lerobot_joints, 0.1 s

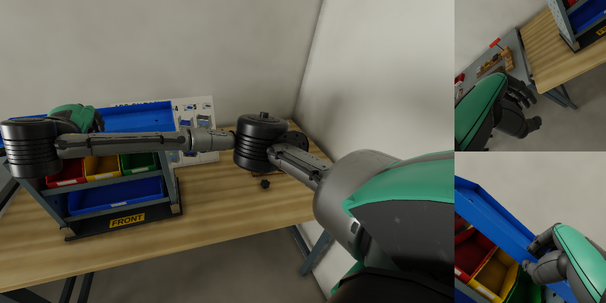R joints 75 15 -75 98 6 -96 75, 574 14 362, 50 -16 -85, 85 -12 52, 0, tips 16 42 122, 21 56 124, 4 54 124, -12 53 122, -27 57 109. L joints -6 57 31 115 69 -86 -5, 405 435 301, -3 1 -100, -98 22 4, 22, tips 15 -28 125, 22 -65 125, 4 -65 125, -13 -65 121, -28 -67 109. Torso joints 366. Base. Head -34 38. Camera 84 -48 635, 64 -44 -63, -56 -83 2
{"right_j1.pos": 75.0, "right_j2.pos": 14.9, "right_j3.pos": -75.3, "right_j4.pos": 98.0, "right_j5.pos": 6.1, "right_j6.pos": -96.3, "right_j7.pos": 74.9, "right_grip.pos": 0, "right_thumb_x.pos": 16.3, "right_thumb_y.pos": 42.3, "right_thumb_z.pos": 122.2, "right_index_x.pos": 20.7, "right_index_y.pos": 55.9, "right_index_z.pos": 124.5, "right_middle_x.pos": 4.1, "right_middle_y.pos": 54.4, "right_middle_z.pos": 124.3, "right_ring_x.pos": -11.8, "right_ring_y.pos": 53.4, "right_ring_z.pos": 122.2, "right_little_x.pos": -26.7, "right_little_y.pos": 57.0, "right_little_z.pos": 109.2, "left_j1.pos": -6.3, "left_j2.pos": 57.3, "left_j3.pos": 31.2, "left_j4.pos": 114.8, "left_j5.pos": 68.9, "left_j6.pos": -86.0, "left_j7.pos": -5.4, "left_grip.pos": 23, "left_thumb_x.pos": 15.4, "left_thumb_y.pos": -28.2, "left_thumb_z.pos": 124.6, "left_index_x.pos": 21.5, "left_index_y.pos": -64.9, "left_index_z.pos": 125.5, "left_middle_x.pos": 4.3, "left_middle_y.pos": -64.9, "left_middle_z.pos": 125.2, "left_ring_x.pos": -12.8, "left_ring_y.pos": -65.0, "left_ring_z.pos": 121.4, "left_little_x.pos": -27.7, "left_little_y.pos": -67.4, "left_little_z.pos": 109.1, "t1.pos": 365.5, "forward.pos": 0.0, "left.pos": 0.0, "turn_left.pos": 0.0, "pan.pos": -33.8, "tilt.pos": 37.9}

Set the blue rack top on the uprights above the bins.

{"right_j1.pos": 74.7, "right_j2.pos": 15.1, "right_j3.pos": -76.6, "right_j4.pos": 98.5, "right_j5.pos": 3.9, "right_j6.pos": -96.1, "right_j7.pos": 75.9, "right_grip.pos": 0, "right_thumb_x.pos": 15.8, "right_thumb_y.pos": 70.1, "right_thumb_z.pos": 107.8, "right_index_x.pos": 19.5, "right_index_y.pos": 28.6, "right_index_z.pos": 109.7, "right_middle_x.pos": 4.0, "right_middle_y.pos": 46.4, "right_middle_z.pos": 119.3, "right_ring_x.pos": -11.2, "right_ring_y.pos": 45.5, "right_ring_z.pos": 118.3, "right_little_x.pos": -25.7, "right_little_y.pos": 55.0, "right_little_z.pos": 108.2, "left_j1.pos": -6.4, "left_j2.pos": 57.2, "left_j3.pos": 31.4, "left_j4.pos": 114.9, "left_j5.pos": 68.8, "left_j6.pos": -86.0, "left_j7.pos": -5.4, "left_grip.pos": 22, "left_thumb_x.pos": 15.3, "left_thumb_y.pos": -28.2, "left_thumb_z.pos": 124.6, "left_index_x.pos": 21.5, "left_index_y.pos": -65.0, "left_index_z.pos": 125.5, "left_middle_x.pos": 4.4, "left_middle_y.pos": -64.7, "left_middle_z.pos": 125.4, "left_ring_x.pos": -12.7, "left_ring_y.pos": -65.0, "left_ring_z.pos": 121.4, "left_little_x.pos": -27.6, "left_little_y.pos": -66.8, "left_little_z.pos": 109.1, "t1.pos": 365.9, "forward.pos": 0.0, "left.pos": 0.1, "turn_left.pos": 0.0, "pan.pos": -33.8, "tilt.pos": 37.9}
